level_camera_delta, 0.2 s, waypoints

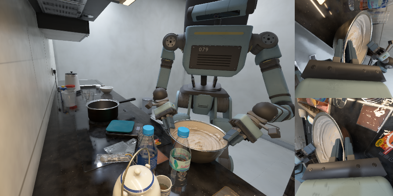R 113 285 556, 23 66 -72, -72 61 33, 10. L 329 283 461, -76 63 -18, -65 -70 30, 11. Camera 397, 1 27 96, 100 -4 0

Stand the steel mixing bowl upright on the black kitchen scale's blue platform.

R501477500499500498490 L498477500501499502489
